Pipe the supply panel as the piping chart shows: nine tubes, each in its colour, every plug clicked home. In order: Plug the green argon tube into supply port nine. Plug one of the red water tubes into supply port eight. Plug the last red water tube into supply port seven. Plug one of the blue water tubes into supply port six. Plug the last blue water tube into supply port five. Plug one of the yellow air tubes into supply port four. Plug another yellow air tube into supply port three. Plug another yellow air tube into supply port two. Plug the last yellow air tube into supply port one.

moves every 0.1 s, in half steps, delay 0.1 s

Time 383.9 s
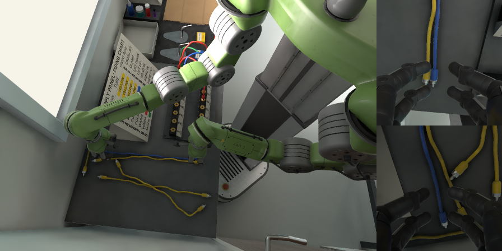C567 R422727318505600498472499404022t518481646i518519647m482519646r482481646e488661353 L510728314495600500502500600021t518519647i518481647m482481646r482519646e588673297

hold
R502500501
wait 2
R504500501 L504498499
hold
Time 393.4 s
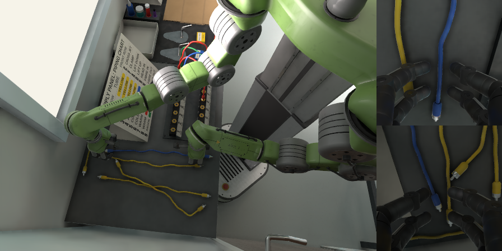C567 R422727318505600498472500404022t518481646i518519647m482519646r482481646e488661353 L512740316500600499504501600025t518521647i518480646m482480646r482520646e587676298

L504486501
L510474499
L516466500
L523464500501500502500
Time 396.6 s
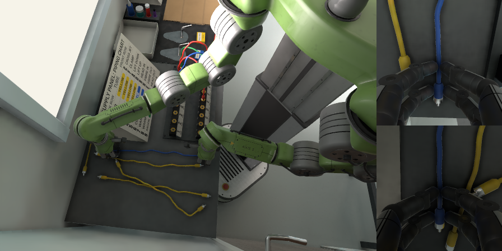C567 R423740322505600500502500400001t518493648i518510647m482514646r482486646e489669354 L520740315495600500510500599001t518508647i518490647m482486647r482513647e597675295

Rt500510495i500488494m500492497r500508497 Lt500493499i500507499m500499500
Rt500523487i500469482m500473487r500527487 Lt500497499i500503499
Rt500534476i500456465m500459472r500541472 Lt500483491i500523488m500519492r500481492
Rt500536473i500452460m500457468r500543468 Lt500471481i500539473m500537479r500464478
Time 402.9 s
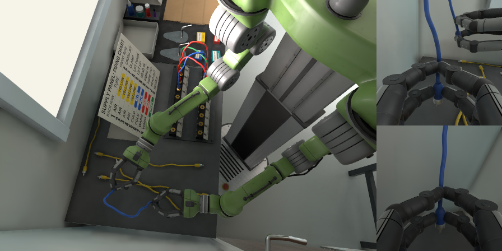C567 R444699279445515418418471550000t519500644i518509648m482512645r482490644e538679379 L475713266400508505504493600000t519503646i518493647m482488645r482510645e603696302

R580488556471526506500t499529478 L488492501503502520500
R584486553471524508500 L482488503503504520500
R585480545471524508500 L477484507503504518500
R576480533473520508500 L476482509502504516500
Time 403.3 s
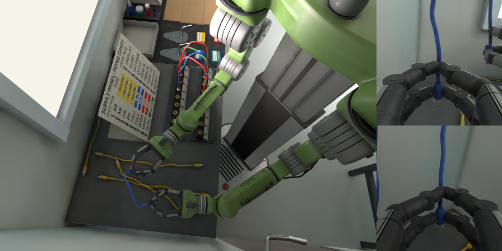C567 R460697291430498429430481569000t519500644i518509647m482512645r482490644e550689397 L473711266400493506507491599000t519503646i518493647m482488645r482510645e600699301

R563486524477514507500 L480486510501504512500
R537492513485508504500e479502521 L489490505e490516494
Re487496506 L497496503
hold
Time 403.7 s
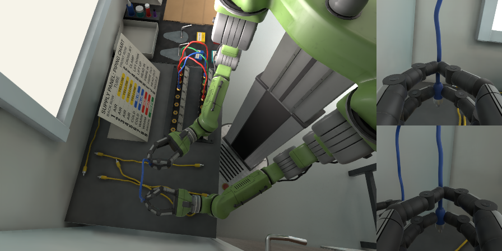C567 R472694297423485438439491579000t519500644i518509647m482512645r482490644e545691408 L468708267402484508510490599000t519503646i518493647m482488645r482510645e596701298

hold
R504500499501500502500
R502500499
L500498500
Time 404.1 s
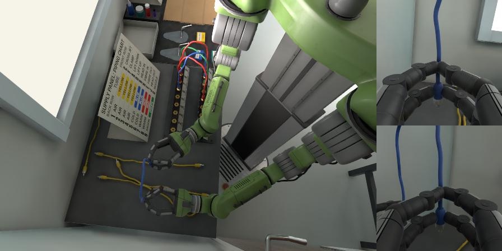C567 R473694297423484439439491579000t519500644i518509647m482512645r482490644e545691408 L468707267402484508510490599000t519503646i518493647m482488645r482510645e596701298

hold
L500498500
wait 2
B499501497
B497504490
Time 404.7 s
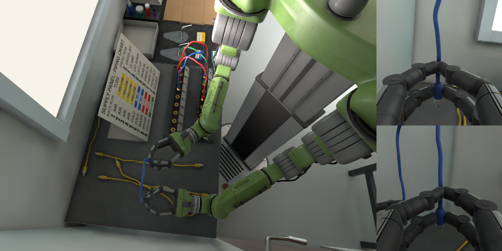C567 R473694297423484439440490579000t519500644i518509647m482512645r482490644e545691408 L468707267402485508510490599000t519503646i518493647m482488645r482510645e596701298

B494508479
B491513467
B487517457
B485521447
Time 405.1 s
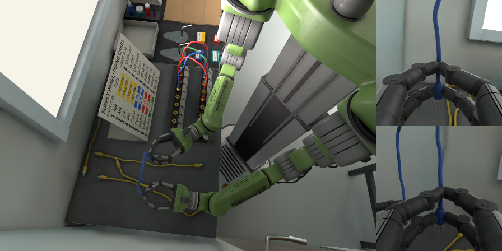C567 R473694304418484445445491583000t519500644i518509647m482512645r482490644e552691408 L467707274402485515517490598000t519503646i518493647m482488645r482510645e597701296

B483524438
Lt500467475 B481527431
B479529426
B478531421
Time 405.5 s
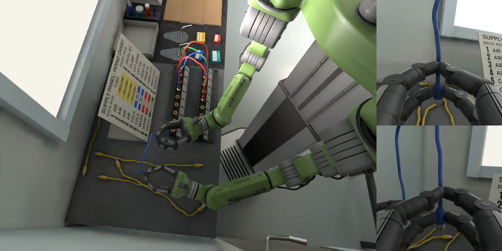C567 R479694319410484460462490592000t519500644i518509647m482512645r482490644e574691408 L468707292407485533535490593000t519502646i518493647m482488645r482510645e599701290

B478532419
B478532418
B478532420
B479531422
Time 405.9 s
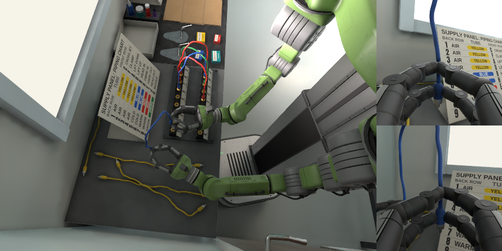C567 R491694338403484483484490598000t519500644i518509647m482512645r482490644e603691402 L473707314417484554556490583000t519502645i518493647m482488645r482510645e600701281

B480529427
B481526432
B483523440
B486520448
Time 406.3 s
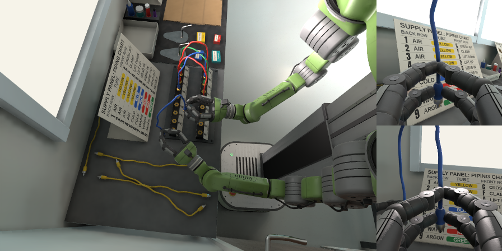C567 R504694351401484503505490599000t519500644i518509647m482512645r482490644e628691390 L481707331430484570571490569000t519502645i518493647m482488645r482510645e599701273

B489516458
B491512469
B494508480
hold
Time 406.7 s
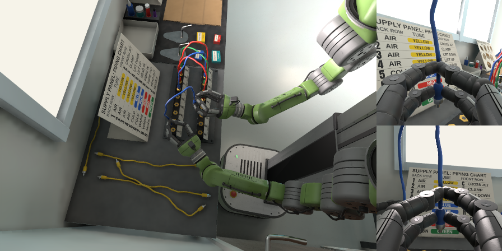C567 R512694357402484514516490598000t519500644i518509647m482512645r482490644e641691381 L487707340439484577579490561000t519502645i518493647m482488645r482510645e597701268

hold
hold
hold
hold
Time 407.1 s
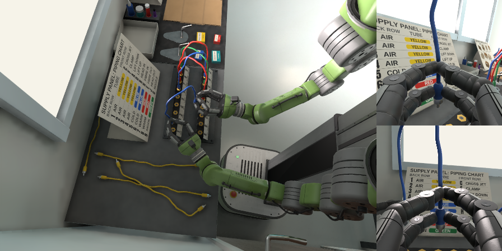C567 R512694358402484515517490598000t519500644i518509647m482512645r482490644e643691380 L488707341439485578579490560000t519502645i518493647m482488645r482510645e597701268

hold
R511510492498500499500 L502498519499510502500
R519524485496498498500 L502500544498522504500
R523534482494496499500 L502500566497530505500
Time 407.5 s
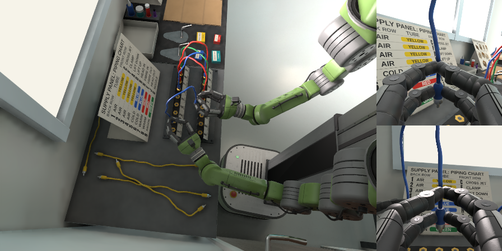C567 R514695357402485515517491598000t519500644i518509647m482512645r482490644e643691380 L488707343443484581582491556000t519502645i518493647m482488645r482510645e596702268

R522536484494496499500 L505502574495532506500
R522534484495496497500 L508502581493534505500
R519532485496496495500 L513504581491532504500
R514530485496496495500 L513506581489530503500
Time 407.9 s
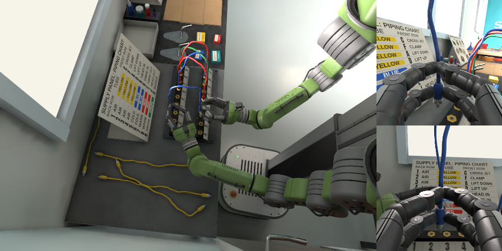C567 R518703353402487513514495599000t519500644i518509647m482512645r482490644e643691384 L489708360463485592593496536000t519502645i518493647m482488645r482510645e584701273

R512532486496496495500 L512510578489528503500
R509538487496498495500 L510516577489524503500
R506542488496498495500 L510526573489520503500
R505542489497498496500 L508532554490512502500
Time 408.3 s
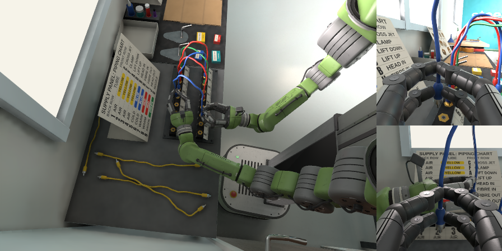C567 R520710351401490512512498599000t519500644i518509647m482512645r482490644e641691387 L492711376481491598598501519000t519502645i518493647m482488645r482510645e571698280

R505536491500498496500 L506528532
R503520495 L504518513
L504504502
R501500498500500500500
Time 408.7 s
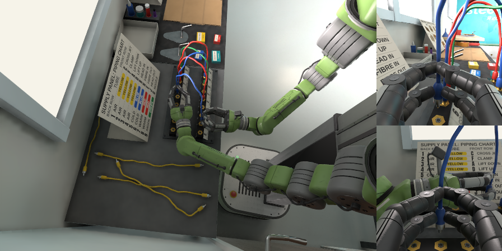C567 R520717349401493511511498599000t519500644i518509647m482512645r482490644e639693387 L493717383485494599599502515000t519502645i518493647m482488645r482510645e566697285

hold
hold
R503498499
R503502499 L500504500
R501512498498500499500 L502512501
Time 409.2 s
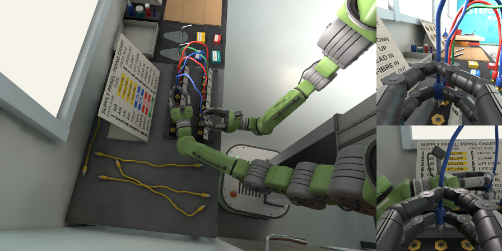C567 R520717349401493511511498599000t519500644i518509647m482512645r482490644e639693387 L493717383485495599599502515000t519502645i518493647m482488645r482510645e566697284

R500518500 L503518499498500499500
R500520500 L501520498
R500520500 L500518500
R501518498 L500516500
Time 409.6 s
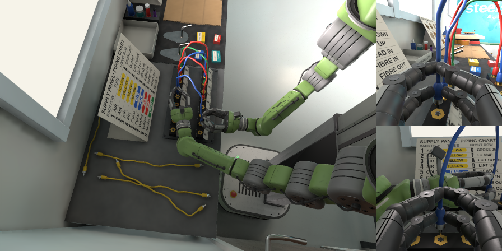C567 R520720350401493511511499599000t519500644i518509647m482512645r482490644e638694386 L493720383485495599599501515000t519502645i518493647m482488645r482510645e565696285

R501514498 L501512498
R501514498 L501512498
R501508498 L503510499
R503506499
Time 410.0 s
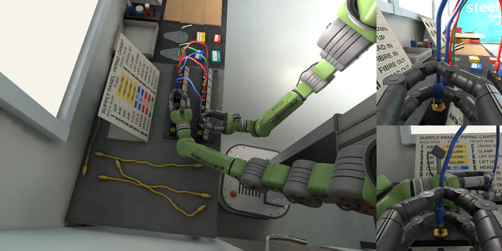C567 R520723350401493511511499599000t519501644i518509647m482512645r482490644e637695385 L492723383485495599599501515000t519502645i518493647m482488645r482510645e564696286

hold
hold
hold
R501508498 L501510498
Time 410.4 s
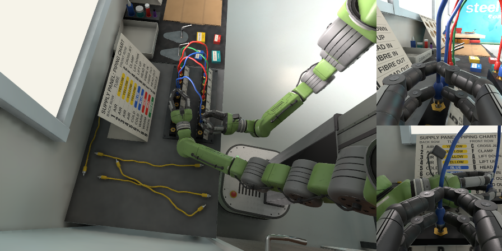C567 R520724350401493511511499599000t519501644i518509647m482512645r482490644e637695385 L493723383485495599599501515000t519502645i518493647m482488645r482510645e563696286

R501514498 L501516498
R500522500r500540470 L501522498t500468476
R500526500 L502526496
R502526501499500497500 L502528496
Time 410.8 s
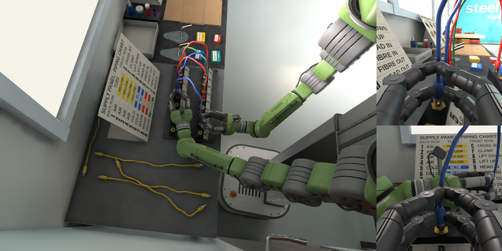C567 R520725349401492511511499599000t519501644i518509647m482512645r482491644e636695384 L493724383485494599599502515000t519502645i518493647m482488645r482510645e562695287

R500522500 L501530498
hold
R499518502 L501520498
R497508501 L500508500
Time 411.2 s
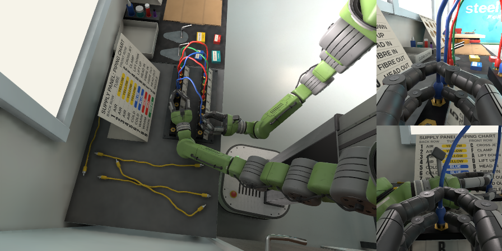C567 R520726349401491511512500599000t519501644i518509647m482513645r482491644e636696384 L493725383485494599599502515000t519502645i518493647m482488645r482510645e561695287

R497496501 L500496500
R498494499 L500494500
hold
L501496498
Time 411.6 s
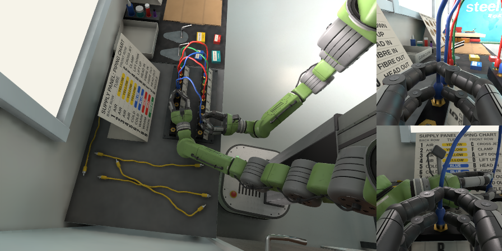C567 R520725350401493511511499599000t519501644i518509647m482512645r482491644e637695385 L493725383485496599599501515000t519502645i518493647m482488645r482510645e563696286

hold
Rt499528479i500453461m500458469 Lm500543468r500457467
Rt499519487i500463474m500467480r500530481 Lt500478485i500536474m500534479r500467479
Rt499498498i500487492m500488495r500509496 Lt500499496i500511492m500512494r500489494
Rt499482502i500507499m500505501r500493502 Lt500515501i500491499m500495501r500507501
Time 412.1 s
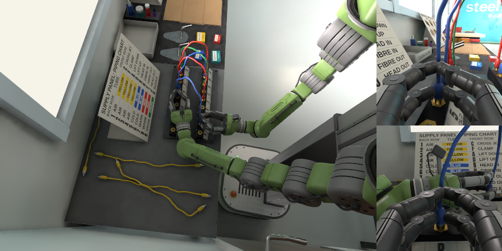C567 R520725350401493511511500599000t519500644i518509647m482512645r482491644e637695385 L493725383485496599599501515000t519502645i518493647m482488645r482510645e563696286

Rt499481503i500511500m500507502r500490503 Lt500516501i500487500m500492501r500509501
Rt500484503i500514501m500508502r500490503 Li500484502m500492502r500509502
Rt500494501i500508501m500506501r500494501 Li500492501r500506501
Ri500502500m500502500r500498500 Lm500499500r500502500
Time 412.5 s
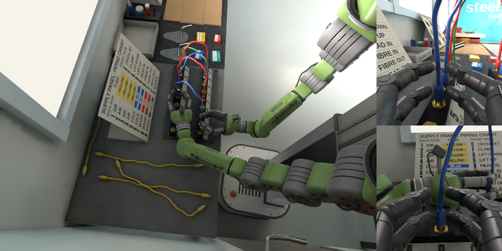C567 R520725349401493511511500599019t518482647i518517647m482518647r482482647e637695385 L492725383485495599599501515019t519518646i518483646m482482646r482518646e563696286

R505500498t500501500m500499500r500501500 L503500495i500501500
R525500495r500501500 L506500479r500499500
R546500490 L507498456
R561492486501496503500 L504492426497494501500
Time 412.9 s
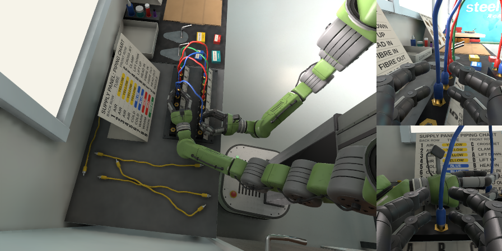C567 R522725349401493511511500599023t518481647i518519647m482520647r482481647e637695386 L493725381485496599599501515022t519519646i518481647m482481646r482520646e564696285

R562480484503494504500 L498484407493486501500
R541464481504494505500 L488476409489476499500
R516452477504494505500 L477468421487468495500
R499446475505492507500 L476470434487466495500
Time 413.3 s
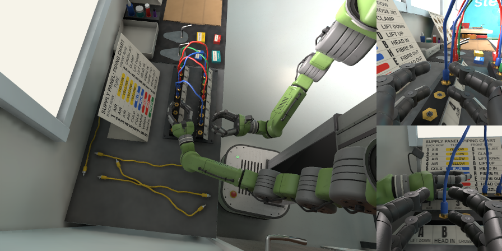C567 R533721346401492507508498600022t518481647i518519647m482519647r482481647e635691397 L492722365475501597597502525022t519519646i518481647m482481646r482519647e576700276

R495444475505492507500 L479476444488464494500
R490442475505492507500 L488486453488464494500
R488442476507490508500 L498490461489464495500
R489448478505492507500 L504492466493468496500
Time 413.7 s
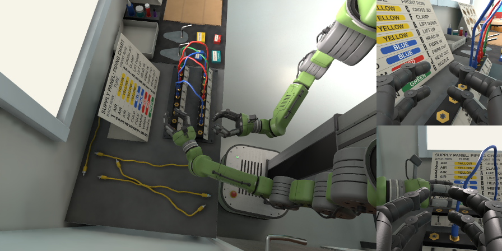C567 R532710341401487502502495600022t518481647i518519647m482519647r482481647e635690398 L487718352453512587588501548022t519519646i518481647m482481646r482519647e588700271

R493460483504494505500 L507492472496474498500
R497478489504496502500 L504494484
L501498494499494502500
R500498500
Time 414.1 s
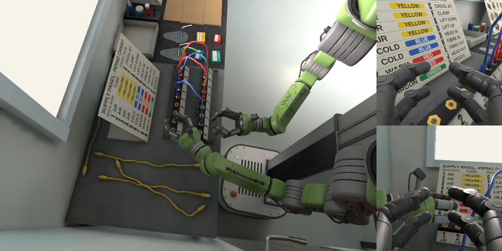C567 R530701337401484497498491600022t518481647i518519647m482519647r482481647e637689397 L487717346438516577578502562022t519519646i518481647m482481646r482519647e596699268

L502502501500500500500
L502500501
hold
hold
R501500498
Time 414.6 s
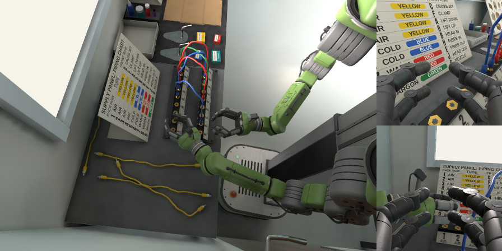C567 R530701337401484496498491600022t518481647i518519647m482519647r482481647e637689397 L487717346438516577578502563022t519519646i518481647m482481646r482519647e596699268

R501502498
R500502500
hold
hold
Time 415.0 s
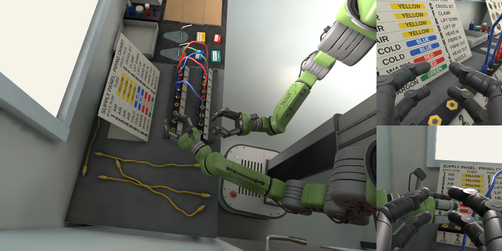C567 R529701337401484496498491600022t518481647i518519647m482519647r482481647e637689397 L487717346438516577578502563022t519519646i518481647m482481646r482519647e596699268

hold
B501499503
B503497511
B506494522
B509490535
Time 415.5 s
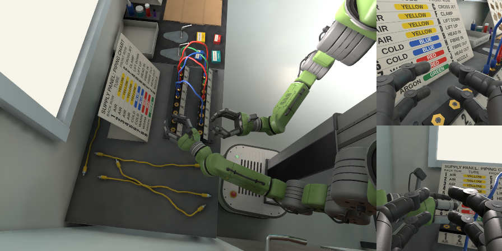C567 R529701336401484494496491599022t518481647i518519647m482519647r482481647e636689398 L486717344436516575577502564022t519519646i518481647m482481646r482519647e597699268

B512487546
B514484556
L499500502 B517482564
B519480572
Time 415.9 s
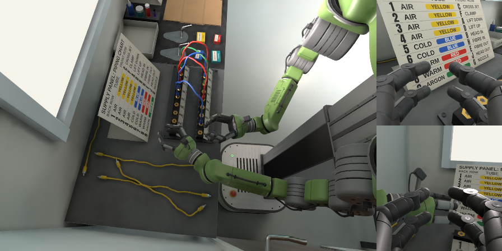C567 R522701329403484480482491598022t518481647i518519647m482519647r482481647e622689404 L479717331426516566567502574022t519519646i518481647m482481646r482519647e599699271

R498500499 B520479577
B521478580
B522478581
B521478580
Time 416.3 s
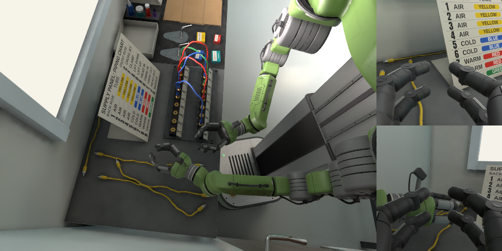C567 R514701316410484459460491591022t518481647i518519647m482519647r482481647e595689412 L471717309413516547548502587022t519519646i518481647m482481646r482519647e602699277

B520479577
B519480572
B518482567
B515484558
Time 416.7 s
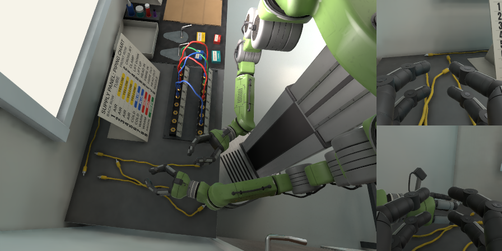C567 R509701303421484441441491580022t518481647i518519647m482519647r482481647e567689413 L469717286405516527528502596022t519519646i518481647m482481646r482519647e603699283

B513487549
B510490537
B506493525
B503496513
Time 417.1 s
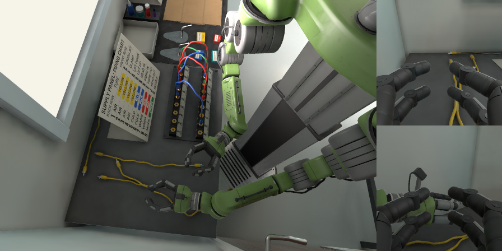C567 R507701293430484431431491572022t518481647i518519647m482519647r482481647e548689410 L470717271402516515515502599022t519519646i518481647m482481646r482519647e604699287

hold
hold
hold
hold
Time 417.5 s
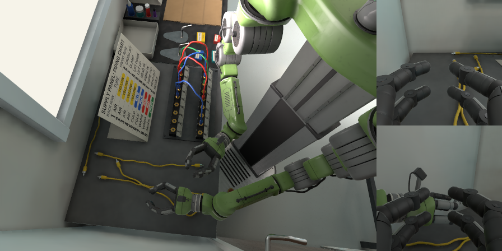C567 R507701292431484430430491571022t518481647i518519647m482519647r482481647e545689410 L470717270402516513514502599022t519519646i518481647m482481646r482519647e604699288

hold
R476486492505498502500 L515514488505490496500
R450472480510496505500 L530528477513480493500
R433458467515490505500 L545538471516476490500
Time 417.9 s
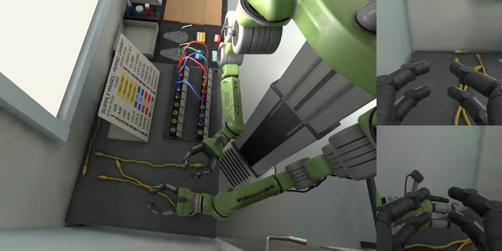C567 R504700291431485429430489570022t518481647i518519647m482519647r482481647e548689410 L472719268402518509509499600022t519519646i518481647m482481646r482519647e605699288

R425452457519484506500 L549540472517476489500
R419454452524478506500 L545536478515480488500
R420462448525472504500 L537530485512486487500
R425474450528470501500 L526516495507492489500
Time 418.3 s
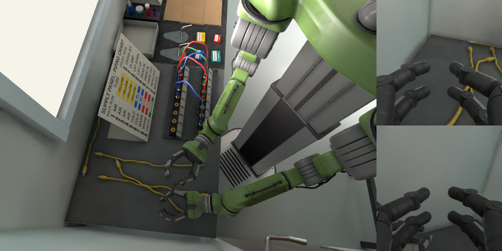C567 R488691281441492420423476559022t518481647i518519647m482519647r482481647e564689400 L482727263403525497494488599022t519519646i518481647m482481646r482519647e612697291

R431484455528472496500 L518508504505496490500
R440494462531476493500 L510500511502500489500
R448498468533478492500 L507498513500502487500
R456500471536480494500 L507496513499504485500
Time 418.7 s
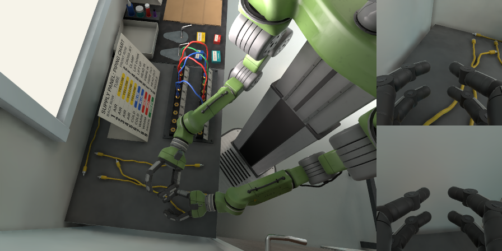C567 R475689271458511410413468537022t518481647i518519647m482519647r482481647e560686381 L485728264406533496491485598022t519519646i518481647m482481646r482519647e615693292

R460500476534480494500 L507498513501504485500
R464502481534480494500 L506498511501506485500
R465502485534480494500 L508500510500506483500
R466504489535480496500 L512498509500506481500
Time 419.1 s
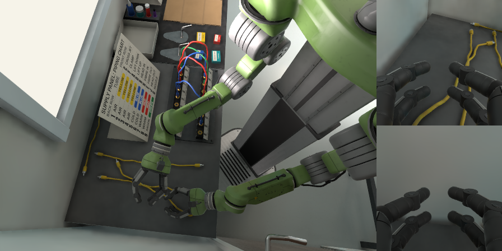C567 R467690266472534410408465516022t518481647i518519647m482519647r482481647e548681370 L486729266410543499492486599022t519519646i518481647m482481646r482519647e615690291

R466504495535480496500 L513496508500506481500
R467506503535480496500 L514496510500506481500
R469508507533478499500 L515496512499506479500
R468512511532478501500 L516496515499508479500
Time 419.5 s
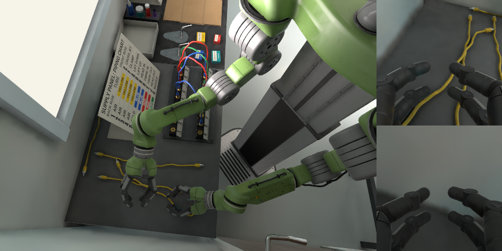C567 R460692265486555418406466494022t518481647i518519647m482519647r482481647e533675360 L489729268417555502494487599022t519519646i518481647m482481646r482519647e614687291

R466514517531476504500 L517496517499508479500
R464518524531476504500 L517496519500506477500
R461522529529476504500 L517494519500506477500
R461526533527474505500 L519494523500506477500
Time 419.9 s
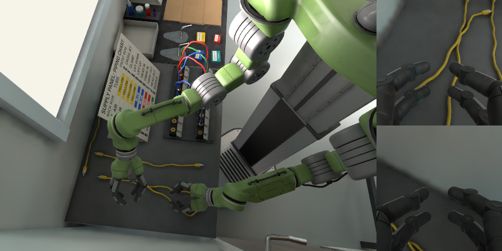C567 R453697269498572430410468470022t518481647i518519647m482519647r482481647e520669353 L493728271427568506497489599022t519519646i518481647m482481646r482519647e613684290

R460526538528474507500 L520496527499506475500
R462528541528472507500 L519496529499506475500
R462532543526472508500 L518496532498506475500
R462534548525472510500 L519496536497504473500
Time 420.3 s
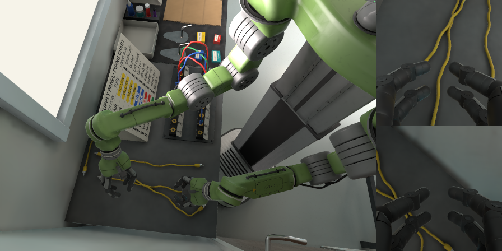C567 R445703278507584446420472447022t518481647i518519647m482519647r482481647e509663348 L497728277440580508499489599022t519519646i518481647m482481646r482519647e610681289

R463534551525472510500 L520494538499504473500
R464534555525472510500 L520496539499504473500
R463534556523472511500e479492495 L519496542497502473500e468494494
R463536558523472511500 L518496545494502472500e464498496
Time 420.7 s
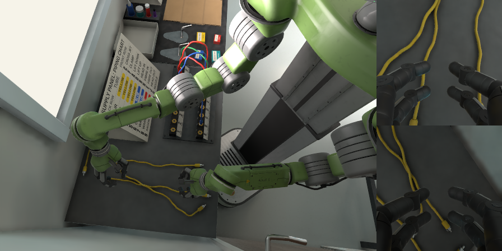C567 R436711289510592463435478427022t518481647i518519647m482519647r482481647e500660346 L501728285456590508500491600022t519519646i518481647m482481646r482519647e606678287

R464536560523470511500e480496497 L519498546496502472500e460498500
R464536560523470511500 L519498546496502472500
R463536558522470509500 L519498548496500472500
R461536558522470509500 L518498551494500472500
